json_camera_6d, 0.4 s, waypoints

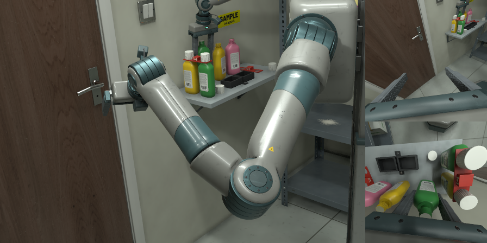R 89 -286 2126, -1 86 51, -83 27 -48, 68. L -142 -35 1286, -24 27 93, 96 -9 28, 128. Base. Camera 682, -9 -92 -38
{"right": {"position": [0.089, -0.286, 2.126], "rotation": [0.553, 0.429, -0.714, -0.833, 0.274, -0.480], "gripper": 0.068}, "left": {"position": [-0.142, -0.035, 1.286], "rotation": [-0.154, -0.960, 0.236, 0.957, -0.086, 0.276], "gripper": 0.128}, "base": [0.000, 0.000, 0.000]}

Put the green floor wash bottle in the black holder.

{"right": {"position": [0.113, -0.299, 2.118], "rotation": [0.019, 0.533, -0.846, -0.996, 0.084, 0.031], "gripper": 0.057}, "left": {"position": [-0.142, -0.035, 1.286], "rotation": [-0.154, -0.960, 0.235, 0.957, -0.085, 0.276], "gripper": 0.128}, "base": [0.000, 0.000, 0.000]}
